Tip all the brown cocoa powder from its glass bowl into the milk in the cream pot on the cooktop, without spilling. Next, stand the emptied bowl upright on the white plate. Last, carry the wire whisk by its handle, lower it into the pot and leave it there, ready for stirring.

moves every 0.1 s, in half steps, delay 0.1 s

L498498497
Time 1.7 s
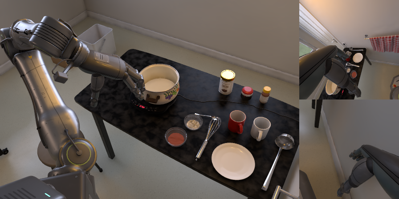C547 R511894254500600500599500517114t518487647i525624648m505625649r485625645l467623622e437773233 L463632385500600500401500483114t518513647i525376648m505376649r485375645l467377622e382613437

Lt500502500i500497499m500499500
Lt500510496i500488495m500493497r500497499l500499499
R499498498 Lt499519490i500478486m500484490r500488493l499493496
Lt500525483i500475480m500473481r500479486l498484488
Lt501521484m500477481r500478484l498479483
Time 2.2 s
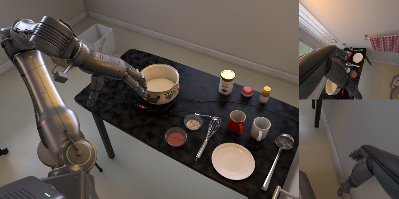C547 R512894254500600500599500517114t518487647i525624648m505625649r485625645l467623622e437773233 L463632385500600500401500483114t517531638i525357637m505360640r485364638l466372619e383613437

Lt500513488i500492491m500486487r500481484l498481482
Lt497505494i500496495m500495494r500490490
Lt499502497r500495494l499494493
Lt500500499i500499499m500501500r500499499l499496495
L504500500500498500500m500501500l499496495
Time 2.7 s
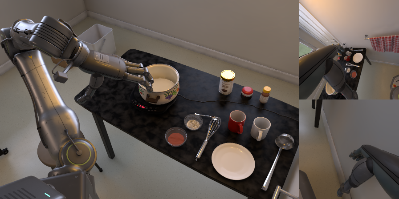C547 R511894254500600500599500517114t518487647i525624648m505625649r485625645l467623622e437773233 L463632385500600500401500483114t517543626i525346626m505346626r485345622l465355604e383613437

L518502506499496498500t501500500i500499500l499497496
L539508518499492498500t501499501i499500500r500501501
L567516532498486497500t500496503i500502501m500501501r500502502l500499499
R500500500 L591528545495480496500t500500501i500501501m500499500
L611540554494476494500t500496503i500503502m500501500r500502502l500499499
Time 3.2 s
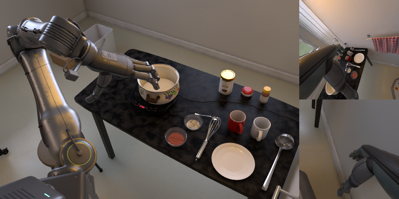C547 R511894254500600500599500517114t518487647i525624648m505625649r485625645l467623622e437773233 L472634390501600498403500477114t518541627i525348627m505347627r485347624l464353602e390614441

L620552558493474493500t500499500i500500501m500501501
L624560560494472490500t500498501i500501501m500500501r500502501l500501501
L613562555494474490500t500493505i500504503m500503502e600556552
L596558546494476490500t500499501i500502502m500502502e565540533
L582554539494478490500t500497502i500502501m500501500e539526518
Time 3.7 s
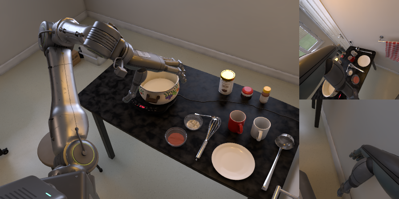C547 R512894254500600500599500517114t518487647i525624648m505625649r485625645l467623622e437773233 L495646401506600493408502461114t518536631i525351630m505349629r485349626l464354602e409622451

L576556536494480490500t500502498i500499500m500499500r500501501e516510507
L574562537494480490500t500500499l500501501
L576570540493478488500t500497502i500502501m500501501r500502502l501501502e542550526
L579582545490474487500t500500501i500501501m500501501r500500501l500499499e549568531
L581594549489472486500t500500502i500502502m500504504r500502502l501501502e558596537
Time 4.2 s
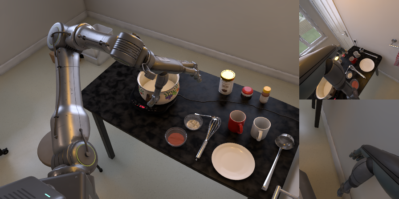C547 R511894254500600500599500517114t518487647i525624648m505625649r485625645l467623622e437774233 L510658409513598488415505448114t518535631i525352630m505349629r485351627l465354603e416629455

L578604551486470485500t500498501i500502501m500501500e552604536
L570610549486470485500t500500501i500501501m500500501l500501501e549618533
L561614549485468483500t500500502i500501502m500502503r500501501l500501501
L553616548487466482500t500497502i500501501m500501501r500502502l500501501
L544620548487466482500t500501500i500501501m500501501r500501501
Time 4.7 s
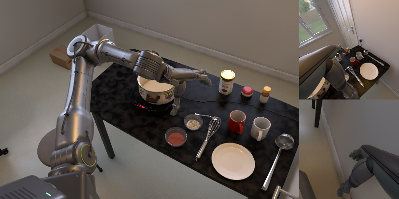C547 R512894254500600500599500517114t518487647i525624648m505625649r485625645l467623622e437773233 L525680420525595482428506431114t518535634i525353633m505352633r485353629l466358607e424649461

L534622547487466482500t500499501i500503502m500503502r500502502
L522624547485464483500t500498501m500502501l500499499
L512626547485464483500t501490505i500506503m500504501r500502502l501500500
L501626544487462482500t500499501i500501501m500502502
L491626543487462482500t500501500i500501500m500500501r500502501l500501501
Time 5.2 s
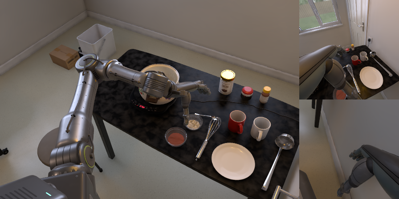C547 R511894254500600500599500517114t518487647i525624648m505625649r485625645l467623622e437773233 L530701428538590479444505417114t518529636i525358635m505355634r485355632l466359608e424668462

L479624543488462481500t500495503i500503502m500502501
L470622542488460481500t500502499i500501501m500501501r500502501l500501501
L457620541490460483500t500501500i500498499m500499500
L447618540490460483500t500499501i500501500m500501501r500502502l500502502
L437614539491460482500t500501499i500501501m500502502
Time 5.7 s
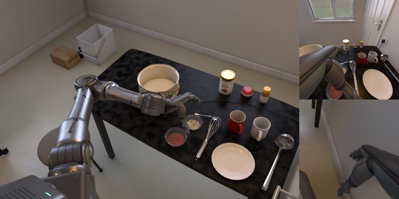C547 R511894254500600500599500517114t518487647i525624648m505625649r485625645l467623622e437773233 L526727438555582485469502405114t518530637i525358635m505355635r485358633l466360610e412697457

L426610536493458481500t500498500i500502503m500504504
L415604533494458483500t500497501i500501501m500502501r500501501
L408598530497458483500t500499501i500499500m500501501r500501501l501501501
L406586527498462485500i501500500r500501501
L410572522499466487500t500495502i500503502m500502501r500502501l500502502
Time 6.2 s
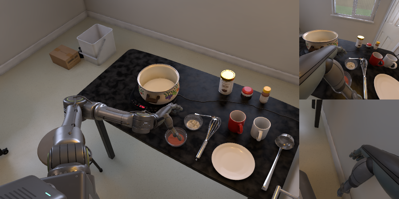C547 R511894254500600500599500517114t518487647i525624648m505625649r485625645l467623622e437773233 L511747445567574498496500400114t518528638i525359637m505358638r485359635l467362611e393715446

L428552516500474488500t500500499i500501501m500501501
L449534508500482493500t500499500i500501500l500501501
L472518503t500491503i500505502m500503501
Lt500501501i500501501m500501501
Lt500499501m500501500
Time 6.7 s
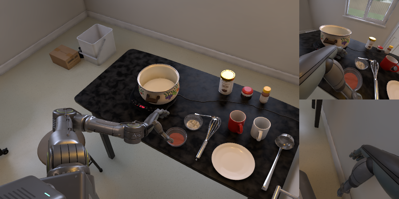C547 R511894254500600500599500517114t518487647i525624648m505625649r485625645l467623622e437773233 L501755448570571506508500400114t518521641i525364640m505361639r485361636l467364613e383721438

L497498499500498500500t500493502i500503501m500502501
L497498499t500501499i500499500m500499500
Lt500505498i500499500m500500501
hold
hold
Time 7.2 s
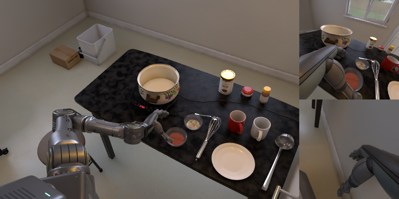C547 R511894254500600500599500517114t518487647i525624648m505625649r485625645l467623622e437773233 L501755448570571507509500400114t518527639i525362640m505361640r486361636l467364613e383721438

L498496497
hold
hold
L498496497
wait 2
L503504498t500499501i500501501m500501501r500501501l500501501
L508516498t500498501i500502501m500502501l500503502
L516532499t500496502m500501500r500503503l500503502
L522548501t500491503i500505502m500503500r500506504l500504503
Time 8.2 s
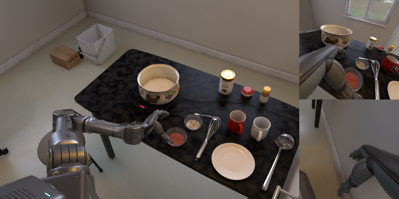C547 R511894254500600500599500517114t518487647i525624648m505625649r485625645l467623622e437773233 L501756448570571506509500400114t518526639i525363640m505363641r486362637l467366615e384725436

L526562500t500498501i500503502m500503502r500503502l500502502
L529572501t500498502i500504503m500503503r500504502l500504503
L526572500m500503503r500503502
L523568500i500504503m500504503r500505503l500504503
L518558498t500497502i500504503m500505503
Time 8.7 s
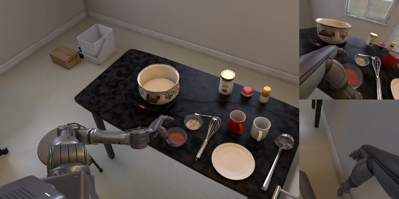C547 R511894254500600500599500517114t518487647i525624648m505625649r485625645l467623622e437773233 L507769448570571506509500400114t518521642i525368644m505367644r486368641l467371618e387740424

L513546499t500495503i500505503m500505503r499503502l500503502
L509532499t500492504i500507503m500507503r499505503l500505503
L506522499t500490504i500509503m500509503r500508502l500507504
Lt500489503i500510502m500511502r500511501l500508504
Lt500489501i500509501m500510500r500511500l500507504
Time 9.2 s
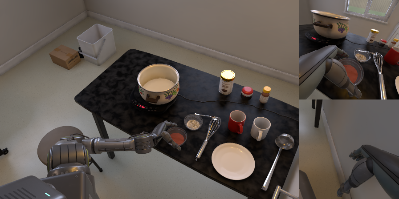C547 R511894254500600500599500517114t518487647i525624648m505625649r485625645l467623622e437773233 L509777449570571506509500400114t518513647i525376648m505376648r485375645l467377622e389746419

L499500498i500502501m500510500r500511500
Lt500508498m500510500r500511500
Lt500491502i500508501m500501500r500503500l501504502
Lt501477503i500515501m500502500
Lt501460502i500517501m500502500
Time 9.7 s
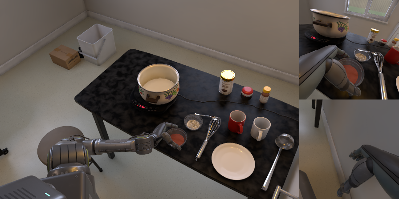C547 R511894254500600500599500517114t518487647i525624648m505625649r485625645l467623622e437773233 L510778449570571507509500400106t518509647i525384650m505387649r485391645l467385627e389746418

Li499517502m500506501
Li499521502m500509500r500501500l500502501
Lt501469501m500511500
hold
hold
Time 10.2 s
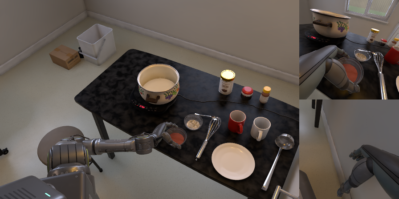C547 R511894254500600500599500517114t518487647i525624648m505625649r485625645l467623622e437773233 L510778449570571506509500400102t518503648i525382648m504385649r485390645l467388628e389746418

hold
hold
R499496498 L499494498
R499488498e498492501 L499488498e498490501
R500476500e498478501 L499474498e498478501
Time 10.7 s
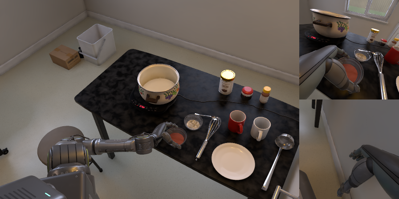C547 R511894254500600500599500517114t518487647i525624648m505625649r485625645l467623622e437773233 L510778449570571506509500400102t518503648i525382648m504385649r485390645l467389628e389746418

R500460500e500462500 L499458498e500462500
R500446500e497450499 L499444498e499448503
R499432498e488442500 L498430497e500438507
R499428498e484440501 L498426497e499432510
R499430498e488440500 L498428497e500434507
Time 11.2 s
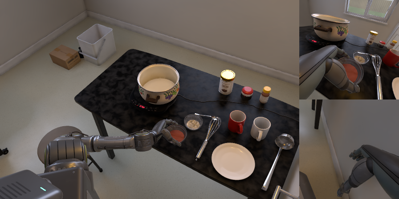C547 R511885254500600500599500517114t518487647i525624648m505625649r485625645l467623622e435764233 L510769449570571506509500400102t517503648i525382648m504385649r485390645l467389628e389737419

R499436498e496440500 L499434498e500438504
R499440498e500440500 L499436498e499440503
R499440498e500442500 L499436498e499440503
R499442498e502442499 L499440498e498442501
R499442498e502442499 L499440498e497442499
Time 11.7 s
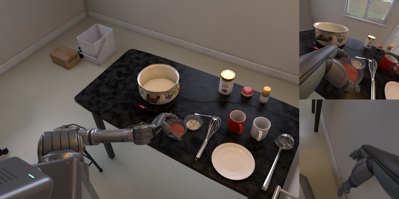C547 R511874254500600500599500517114t518487647i525624648m505625649r485625645l467623622e435755233 L510757449570571506509500400102t517503648i525382648m504385649r485390645l467389628e389727420

R499442498e503442501 L499440498t502469501i499523503m501510500e499442498
R500438500e500440500 L498436497e498440501
R500440500e502440499 L498438497e498440501
R499440498e500442500 L496438498e498440501
R499442498e500442500 L497440499e498440501
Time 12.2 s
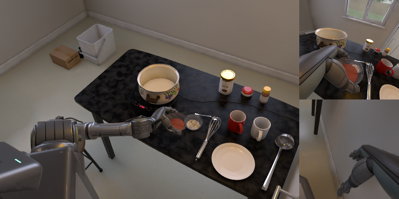C547 R511861254500600500599500517114t518487647i525624648m505625649r485625645l467623622e435741233 L510745449570571506509500400102t517503648i525382649m505385649r485390645l467389628e389713420

R501440497e500442500 L499438498e498440501
R499442498e504442500 L499440498e499442498
R499450498e513442499 L498448497e499446491
R499464498e516452499 L498462497e499458491
L498476497
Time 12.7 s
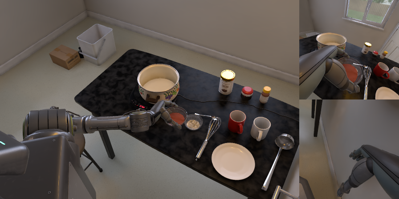C547 R511851254500600500599500517114t518487647i525624648m505625649r485625645l467623622e436730233 L510734449570571506509500400102t517503648i525382649m505385649r485390645l467389628e389703419

R500490500
hold
hold
L492490510
R499498498 L485486521
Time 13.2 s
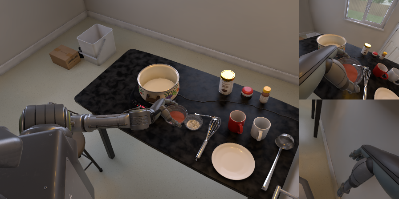C547 R512849254500600500599500517114t518487647i525624648m505625649r485625645l467623622e437729233 L510733449570571506509500400102t517503648i525382649m505385649r485390645l467389628e389701419

L472480546
L461472566500502500500
L448466591
L438460609501504502500t503470501i498524502
L432460619501504506500
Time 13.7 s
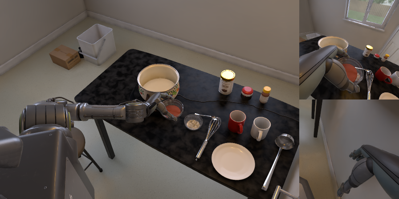C547 R512849254500600500599500517114t518487647i525624648m505625649r485625645l467623622e437729233 L503729460570571506508500400102t518503648i525382649m505385649r485390645l467389628e382682433

L430464623504504510500
L431470625503502517500
L432476626506502522500
L433478628507502526500
L431482629508502528500
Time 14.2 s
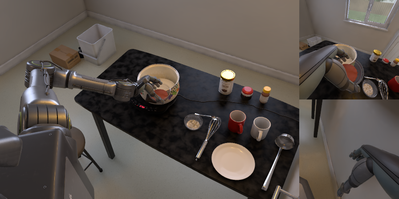C547 R512849254500600500599500517114t518487647i525624648m505625649r485625645l467623622e437729233 L490724484564577505506502400102t519504648i525382649m505385649r485390645l467389628e379649449

L431482629508502528500
L430484627508502528500t500469501m501509500
L430484627507502531500
L432484626507502531500
L440482617509502534500
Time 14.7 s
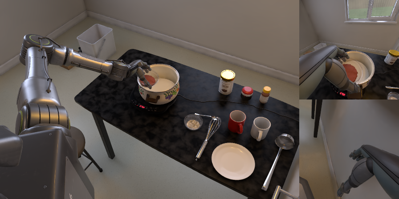C547 R512849254500600500599500517114t518487647i525624648m505625649r485625645l467623622e437729233 L476723509548587507503507400102t518504648i525382649m505385649r485390645l467389628e383632454

L451482600511502538500
L469484573512502547500
L487486548516500556500
L506490522515500563500
L519494505519500568500
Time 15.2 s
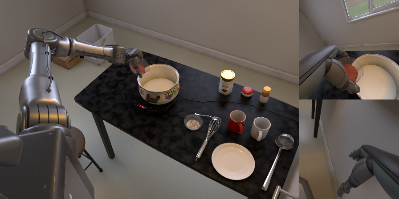C547 R511849254500600500599500517114t518487647i525624648m505625649r485625645l467623622e437729233 L467721527521597513498514401102t518504648i525382649m505385649r485390645l467389628e389634456

L528498492519500573500
L534502486519502573500
L537504484517500574500
L540506485517500569500
L539506483517500567500
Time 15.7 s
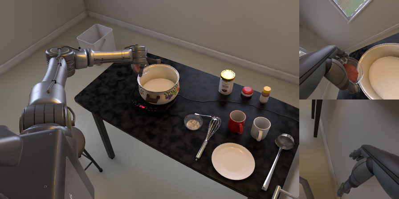C547 R512849254500600500599500517114t518487647i525624648m505625649r485625645l467623622e437729233 L470721528480595523490521403102t518504648i525382649m505385649r485390645l467389628e401653455

L537502484516500561500
L534500484516500556500
L536496485514500553500
L534498486513500551500
L534498486514500550500
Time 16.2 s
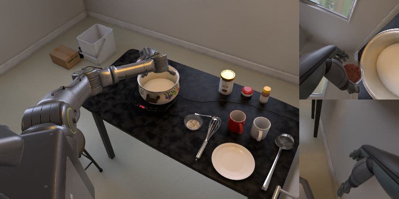C547 R512849254500600500599500517114t518487647i525624648m505625649r485625645l467623622e437729233 L476722526442575531480524405102t518504648i525383649m505385649r485390645l467389628e426678447

L534498486513502548500
L531498486513502548500t499470501
L532498487513502548500
L532498487513502548500
L532496487514502550500
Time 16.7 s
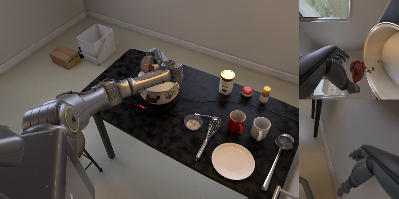C547 R512849254500600500599500517114t518487647i525624648m505625649r485625645l467623622e437729233 L481721525421549536472523407102t518504648i525383649m505386649r485390645l467389628e443688438

L532494487514502550500
L532490487515502552500
L532488487515502554500
L532488487516502556500
L529488487514500557500
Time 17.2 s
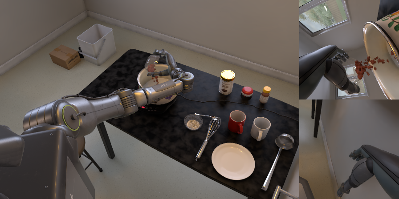C547 R512849254500600500599500517114t518487647i525624648m505625649r485625645l467623622e437729233 L487718523410516540463520409102t517504648i525383649m505386649r485390645l467389628e459691430

L528490488515502554500
L523490488513502548500
L518492491510502539500
L512492493507502526500
hold
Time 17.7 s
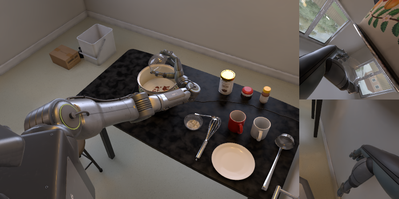C547 R512849254500600500599500517114t518487647i525624648m505625649r485625645l467623622e437729233 L492716522410482540457514411102t517504648i525383649m505386649r485390645l467389628e474688424

hold
L497494495499500503500
hold
hold
hold
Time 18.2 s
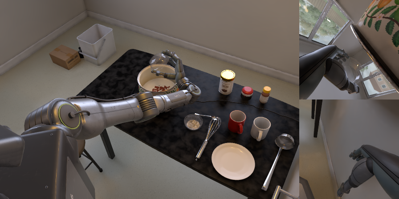C547 R511849254500600500599500517114t518487647i525624648m505625649r485625645l467623622e437729233 L493715522411478541456513411102t517504648i525383649m505386649r485390645l467389628e475688424

hold
hold
L493496497500500493500
L490496499498500485500
L484498501495500473500
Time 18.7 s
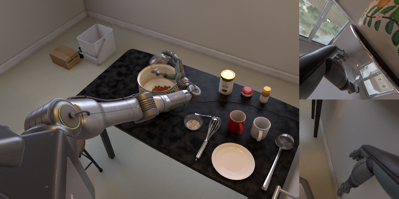C547 R512849254500600500599500517114t518487647i525624648m505625649r485625645l467623622e437729233 L493716522411479541456513411102t517504648i525383649m505386649r485390645l467389628e474689424

L478500502490498461500t501470501i499524502m501508500
L470502504486498447500
L464504506483498438500
L458502507483500431500
L456502508482500429500
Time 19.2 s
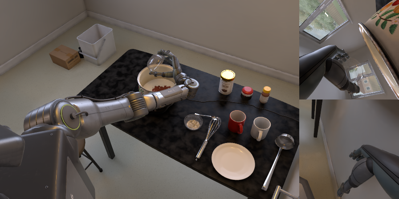C547 R512849254500600500599500517114t518487647i525624648m505625649r485625645l467623622e437729233 L489718523409505540461518410102t518504648i525383649m505386649r485390645l467389628e463691428

L455500507482500429500
L455498507481498427500
L457494503481498427500
L466492495480500430500
L487488475478502434500
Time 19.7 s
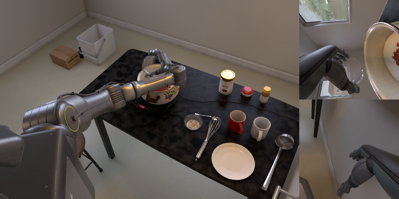C547 R512849254500600500599500517114t518487647i525624648m505625649r485625645l467623622e437729233 L481721525425556536473524407102t518504648i525383649m505386649r485390645l467389628e435684442

L511486453477504436500
L545484423474508439500
L569484399472510442500
L588484383469512446500t502470501
L597486375470514448500
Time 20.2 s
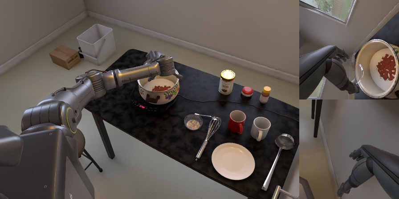C547 R512849254500600500599500517114t518487647i525624648m505625649r485625645l467623622e437729233 L488721513457586528477520405102t518504648i525383649m505386649r485390645l467389628e421675448

L600492373471514450500
L602498372471514450500
L601508374472514451500
L601520374473514453500
L601530374475514455500
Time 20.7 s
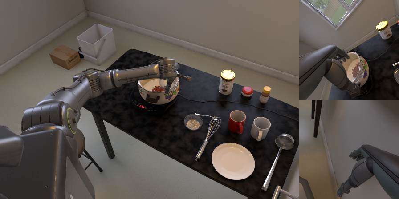C547 R512849254500600500599500517114t518487647i525624648m505625649r485625645l467623622e437729233 L509721488490599514473511404102t518504648i525383649m505386649r485390645l467389628e421678447

L602538376476512456500
L602542376477512458500
L602544376477512458500
L602544376477512458500
L601546377477514458500
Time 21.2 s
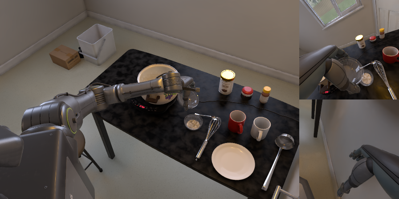C547 R512849254500600500599500517114t518487647i525624648m505625649r485625645l467623622e437729233 L531730464519598498467505406102t518504648i525383649m505386649r485390645l467389628e426693435

L601546377477514455500
L601548377478512457500
L599552378479512459500
L598558381479510461500
L594568386481510465500
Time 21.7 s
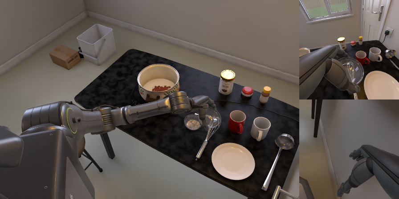C547 R512849254500600500599500517114t518487647i525624648m505625649r485625645l467623622e437729233 L552739440544588481459501409102t518504648i525383649m505386649r485390645l467389628e433709417

L588576392483508468500
L583584398485508472500
L576588406490506476500
L562592422490506480500
L548594437493504485500
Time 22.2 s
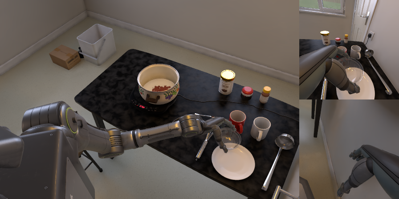C547 R512849254500600500599500517114t518487647i525624648m505625649r485625645l467623622e437729233 L570754420559575470454500411102t518504648i525383649m505386649r485390645l467389628e442719397

L530588458
L516578476499500494500
L505562490
L500544496
L498524497
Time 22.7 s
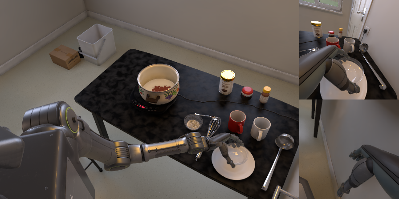C547 R512849254500600500599500517114t518487647i525624648m505625649r485625645l467623622e437729233 L576770414562571467453500412102t518504648i525383649m505386649r485390645l467389628e446721390

hold
hold
L499498498
hold
hold
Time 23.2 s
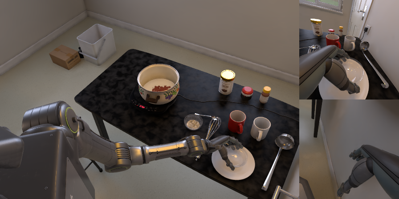C547 R512849254500600500599500517114t518487647i525624648m505625649r485625645l467623622e437729233 L575772413563571467453500412102t518504648i525383649m505386649r485390645l467389628e447721389

L499500498
L499504498
L499510498
L499514498
L497514499
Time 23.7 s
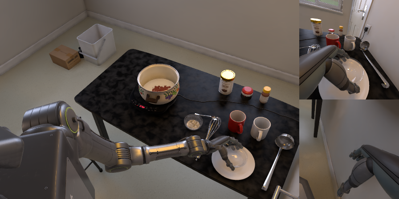C547 R512849254500600500599500517114t518487647i525624648m505625649r485625645l467623622e437729233 L576774414562571467453500412102t518504648i525383649m505386649r485390645l467389628e447721389

L497512499t502477502i499518503m500506500
Lt501492501i500506501m500502500
Lt500501500i500499500m500499500
Lr500499500l500499500
Lm500499500r500498500l500499499
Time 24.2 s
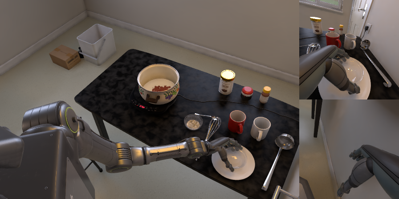C547 R512849254500600500599500517114t518487647i525624648m505625649r485625645l467623622e437729233 L575776414562571467453500412106t518506648i526381648m505385649r485390645l467389628e448721389

Lt500500501i500500501m500499500l500498499
Lt500502500i500498500m501497500r500496500l500496498
Lt500504500i500495500m500492500r500492500l499492497
Lt501504499i499497500m500493500r500491500l499489495
L499498498t500502500m500497500r500492500l499490495
